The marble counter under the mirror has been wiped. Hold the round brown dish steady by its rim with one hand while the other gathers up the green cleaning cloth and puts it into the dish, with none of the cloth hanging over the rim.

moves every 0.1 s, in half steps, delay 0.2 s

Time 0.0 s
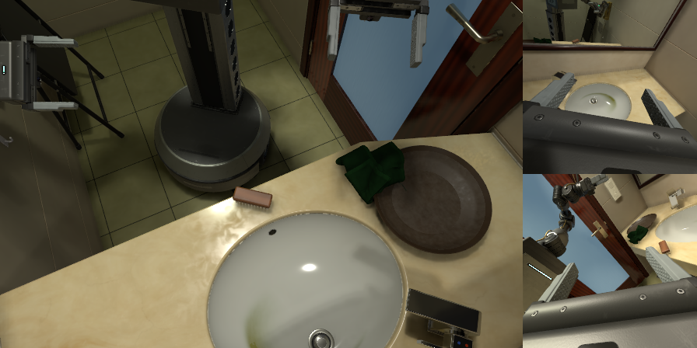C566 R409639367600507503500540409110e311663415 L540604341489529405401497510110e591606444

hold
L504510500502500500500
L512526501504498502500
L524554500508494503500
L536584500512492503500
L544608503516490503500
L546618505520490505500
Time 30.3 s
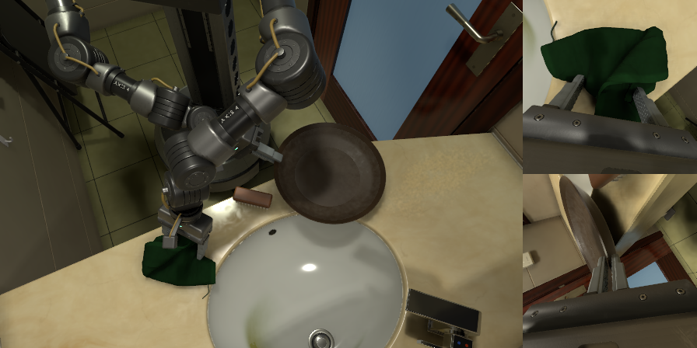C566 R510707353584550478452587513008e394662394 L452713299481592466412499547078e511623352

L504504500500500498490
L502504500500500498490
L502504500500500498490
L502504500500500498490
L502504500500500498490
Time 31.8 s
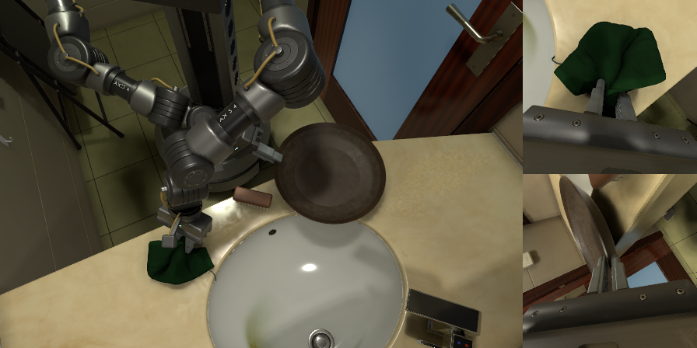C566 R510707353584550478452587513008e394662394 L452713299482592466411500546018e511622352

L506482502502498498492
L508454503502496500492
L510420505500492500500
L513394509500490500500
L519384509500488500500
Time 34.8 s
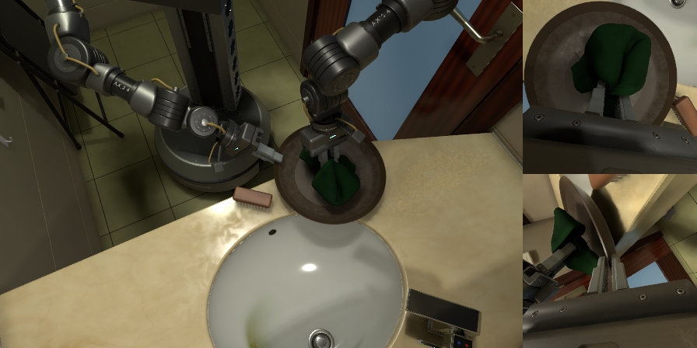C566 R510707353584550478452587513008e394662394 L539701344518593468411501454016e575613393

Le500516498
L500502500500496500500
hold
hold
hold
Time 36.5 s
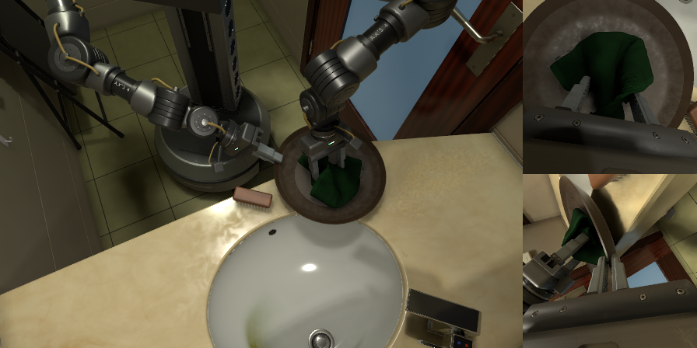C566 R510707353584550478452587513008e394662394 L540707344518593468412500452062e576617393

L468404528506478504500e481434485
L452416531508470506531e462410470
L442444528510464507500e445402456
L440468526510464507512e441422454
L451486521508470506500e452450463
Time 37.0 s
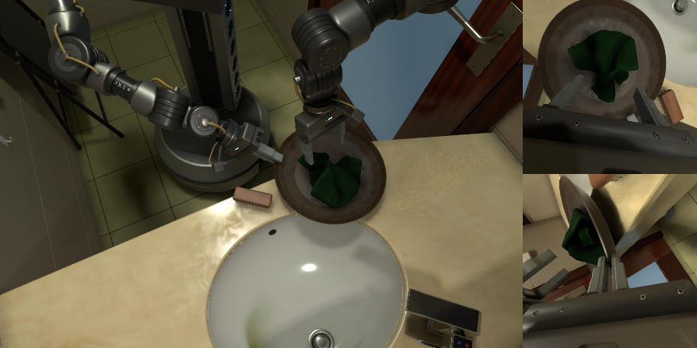C566 R510707353584550478452587513008e394662394 L534687350518595473420498440088e573605392

L467492514506480504500
L484496507504490502500
L494500504
hold
hold
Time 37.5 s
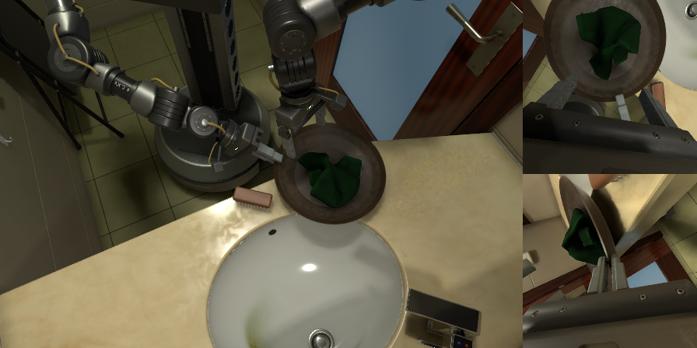C566 R510707353584550478452587513008e395662394 L524683354519597482435499424100e563593384

hold
hold
R500498502500500498530
hold
hold
R498498500
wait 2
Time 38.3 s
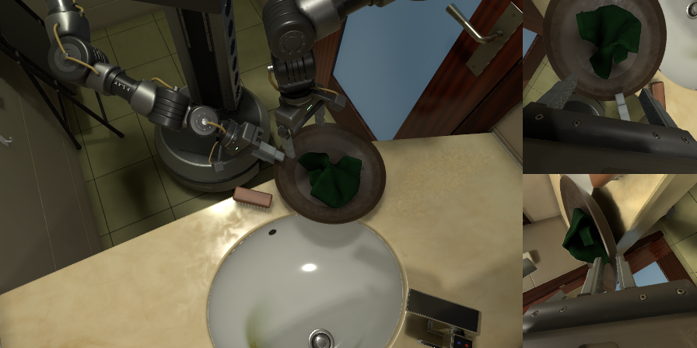C566 R510707353584549478452587513028e394662394 L524683354519597483435499424100e562593384

R492496503
R478488507
R453472509500500498503 L494500502500498500500
R425456509 L484506505500496502500
R403446506500500500511 L465516510500492502500
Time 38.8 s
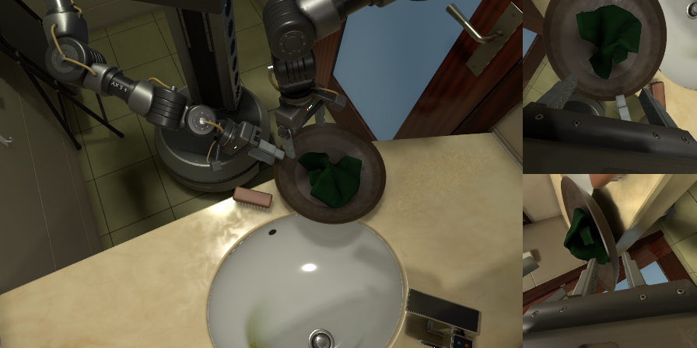C566 R508706354584549478453587513038e392663393 L524683354519597483435499424100e563593384

R394440501 L445526517502486500500
R394438495500500500508 L428538521502480500500
R396440493e397460487 L420552525502476502500
R412450494500498500500e414464493 L432566522502476502500
R436462496 L457578515502480502500
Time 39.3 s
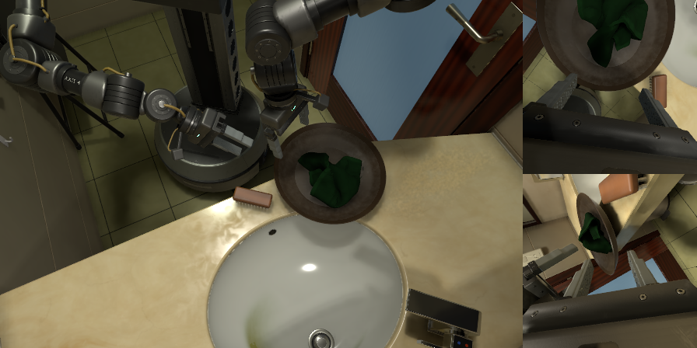C566 R486693355584549477453587513057e367659389 L514688357520597485443499418100e552593375

R462478498 L484580507502484502500e468552466
R486490499 L502574500502488502500e485550479
R498496502500500500503 L512558497502492502500
L522532495
L533512492
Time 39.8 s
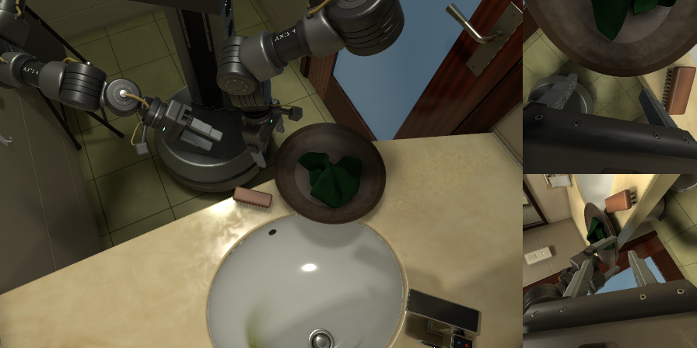C566 R472685354584549478453587512057e353653389 L505706360521597490457500410100e539603363

R500500500 L537502490
L545500489
L559500484
L571498481
L578498479
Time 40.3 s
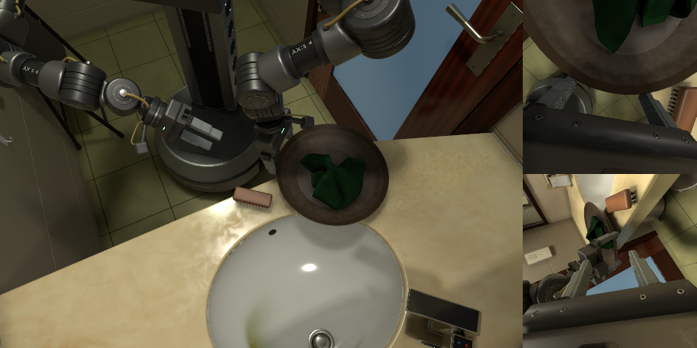C566 R471685354584548477453587512060e353653389 L512711358520597491458500409100e547607367

L581498479e569522556
L584500477
L582500477
L582500477
L580500477
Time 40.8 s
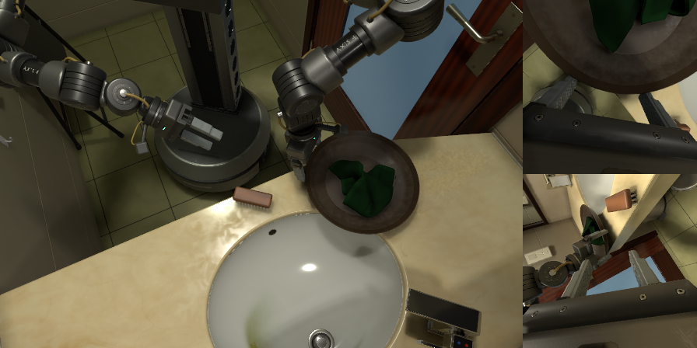C566 R472685354584549477453587512060e353653389 L531710353520598491458500409100e564611380

L580498477
L582498477e533522542
L580498477e528520538
L579500479e520514529
L576500479
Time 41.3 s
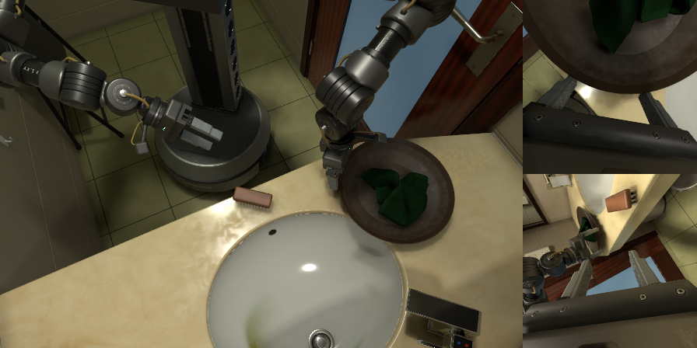C566 R472685354584549477453587512060e353653389 L551710347520598491458500409100e574615391

L565500480
L549500487
L529500492e505508508
Le504512504
hold
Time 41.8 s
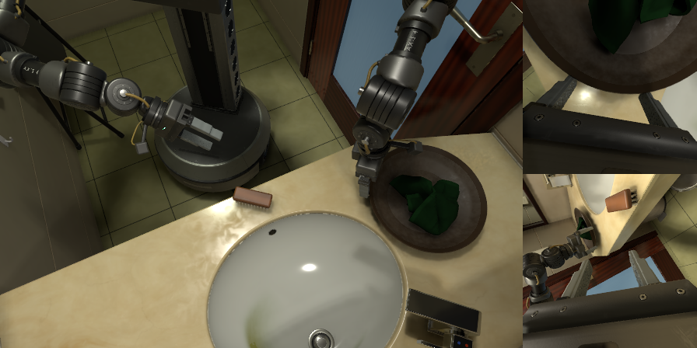C566 R472685354584549477453587512060e353653389 L568710342520598491458500409100e578617397

hold
hold
hold
L490490503
L478478507500502500500
L461456512500512500500
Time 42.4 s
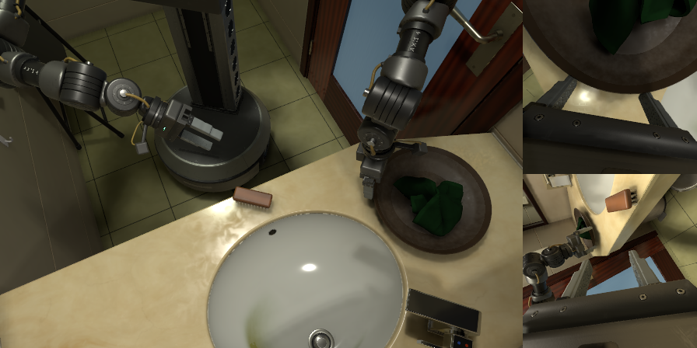C566 R472685354584549477453587512060e353653389 L569710341520597491458500409100e579619398

L453436515500524500500
L447424515500532500500
L443426514500536500500e501466508
L441430516500536500500e494446502
L445434517500534500500e492442501
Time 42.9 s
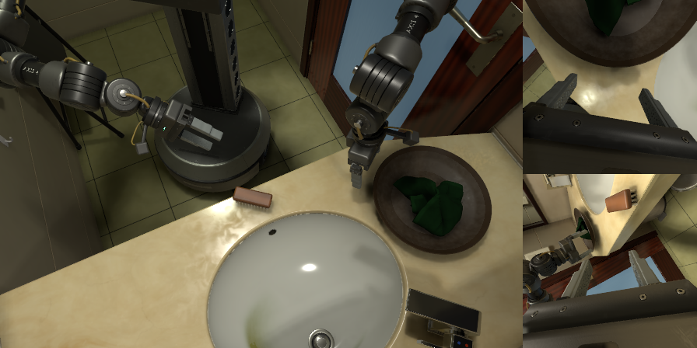C566 R472685354584549477453587512060e353653389 L560699344519597488446500416100e580616400

L457448513502526500500e494456502
L473466510502516500500e494472500
L488486503502508500500
hold
L498500500
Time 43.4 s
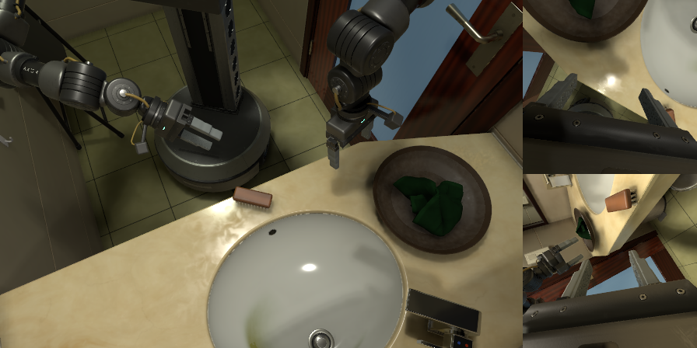C566 R471685354585548477453587512060e353654389 L549685348516597483427500431100e579605401

hold
hold
hold
hold
hold
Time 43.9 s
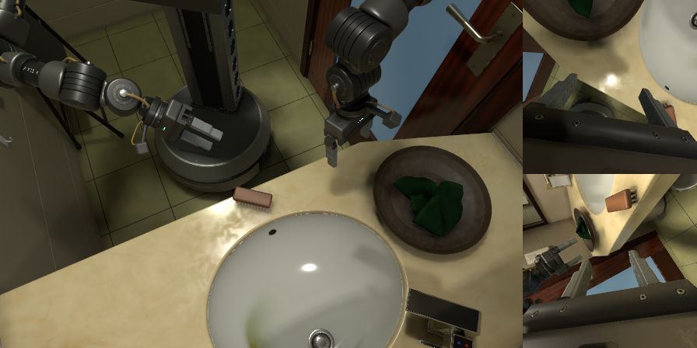C566 R472685354584549477453587512060e353654389 L548684348515597484426500433100e578605400

hold
hold
hold
hold
hold
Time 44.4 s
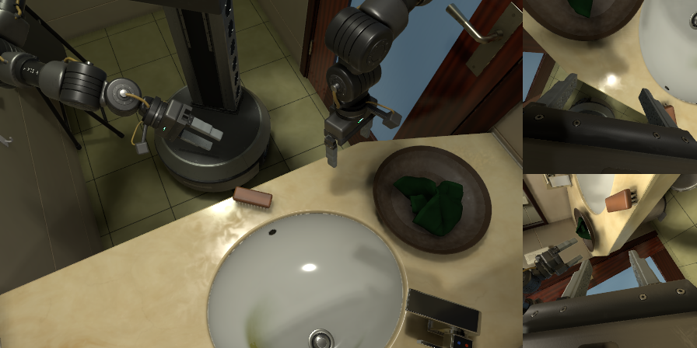C566 R472685354584549477453587512060e353654389 L548684348515597484426500432100e578605400

hold
hold
hold
hold
hold
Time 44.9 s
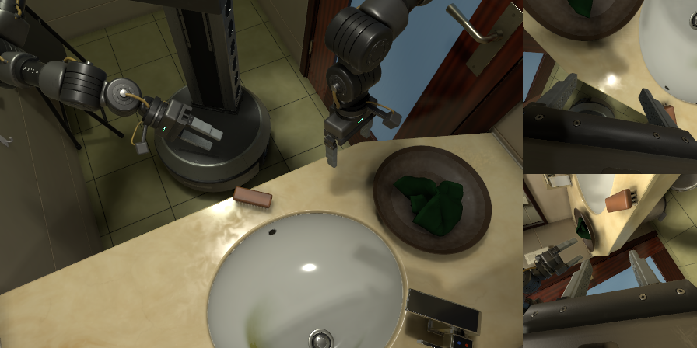C566 R472685354584549477453587512060e353654389 L548684348515597484426500432100e578605400

done
